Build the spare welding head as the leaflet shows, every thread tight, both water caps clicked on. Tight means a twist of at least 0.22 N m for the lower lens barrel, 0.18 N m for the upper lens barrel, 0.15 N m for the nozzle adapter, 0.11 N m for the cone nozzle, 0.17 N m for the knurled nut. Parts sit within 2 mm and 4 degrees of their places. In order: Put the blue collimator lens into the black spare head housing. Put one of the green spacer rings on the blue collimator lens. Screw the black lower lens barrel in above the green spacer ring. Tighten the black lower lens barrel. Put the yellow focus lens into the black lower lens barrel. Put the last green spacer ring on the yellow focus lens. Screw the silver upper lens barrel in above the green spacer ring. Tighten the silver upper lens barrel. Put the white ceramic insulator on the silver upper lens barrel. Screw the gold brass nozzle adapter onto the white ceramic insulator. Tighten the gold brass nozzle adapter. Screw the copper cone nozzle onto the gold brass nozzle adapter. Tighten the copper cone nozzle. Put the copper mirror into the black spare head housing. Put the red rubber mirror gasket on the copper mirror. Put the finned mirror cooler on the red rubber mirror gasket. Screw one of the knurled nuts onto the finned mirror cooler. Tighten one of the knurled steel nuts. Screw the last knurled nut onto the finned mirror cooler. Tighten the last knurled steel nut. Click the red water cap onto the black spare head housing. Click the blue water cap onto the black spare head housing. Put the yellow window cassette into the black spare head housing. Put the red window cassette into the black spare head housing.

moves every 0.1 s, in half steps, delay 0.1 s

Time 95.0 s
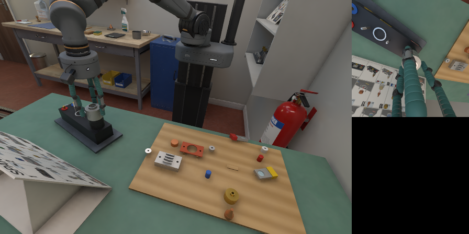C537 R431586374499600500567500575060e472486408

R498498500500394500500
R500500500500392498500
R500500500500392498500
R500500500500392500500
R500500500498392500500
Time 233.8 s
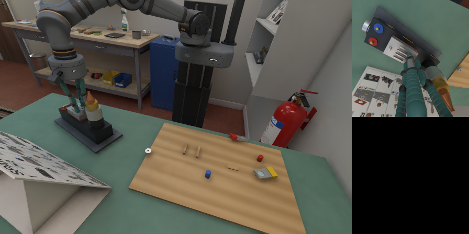C537 R414593386500600500580500560022e461498414

R500498500500606500500
R500498500500606500500
R500498500500608500500
R500498500500606500500
R500498500500598500510
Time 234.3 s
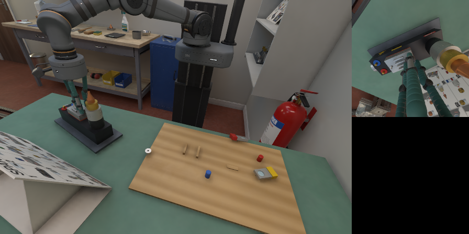C537 R414593386500600500594500465022e463501414

R500498500500562500509
R500498498500518500500
R500502498500460498500e496504499
R500502500500416498500
R500502502500396500500
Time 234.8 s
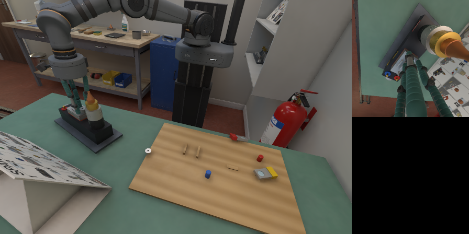C537 R414593385500600500576500435031e464503413

R502500500500392500500
R502500500500392500500
R500500500500394500500
R498500500500394500500
R500500500500394500500
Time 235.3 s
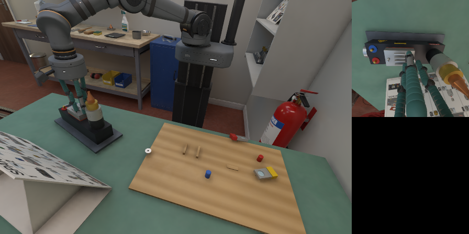C537 R414593386500600500596500528031e462499414

R500500500498394500500
R500500500498394500500
R500500500500394500500
R500500500500394500500
R500500500500396500500
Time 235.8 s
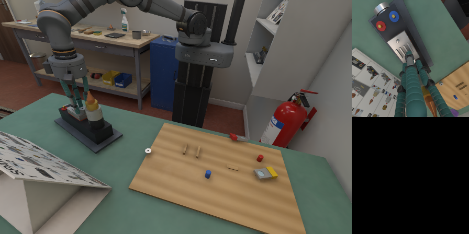C537 R414593386500600500529500596031e460495414

R500500500500396500500
R500500500500394500500
R500500500500394500500
R500500500500394500500e496496501
R500500500500394500500
